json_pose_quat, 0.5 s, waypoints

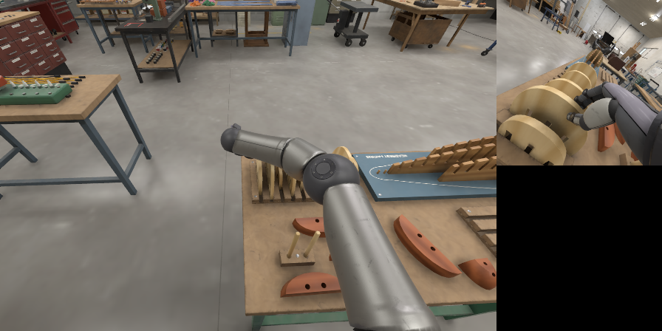R 635 -102 151, 29 -18 -94, 1 -98 19, 7, tips 13 29 104, 20 49 105, 5 49 105, -8 34 50. Base. Camera 132 -4 649, 69 -2 -72, -3 -100 0
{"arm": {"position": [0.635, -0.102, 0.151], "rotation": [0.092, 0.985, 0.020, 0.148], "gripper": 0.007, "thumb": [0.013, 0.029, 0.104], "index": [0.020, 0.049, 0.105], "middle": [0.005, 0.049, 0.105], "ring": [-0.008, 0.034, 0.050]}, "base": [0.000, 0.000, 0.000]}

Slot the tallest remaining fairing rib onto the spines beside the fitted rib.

{"arm": {"position": [0.634, -0.102, 0.207], "gripper": 0.000, "thumb": [0.015, 0.047, 0.097], "index": [0.018, 0.041, 0.102], "middle": [0.005, 0.040, 0.101], "ring": [-0.008, 0.035, 0.048]}}
